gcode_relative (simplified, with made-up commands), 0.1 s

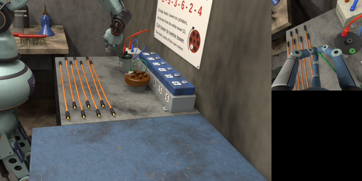R 494 152 145, -7 69 -72, 62 -54 -57, 6, tips 0 -9 144, 10 4 145, -13 3 146. Base. Camera 192 -1217 552, 30 86 -42, 95 -29 8

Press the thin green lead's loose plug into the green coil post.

G91 G1 X1.0 Y-1.7 Z6.0 A-1.0 B-2.8 C2.4 S0.0
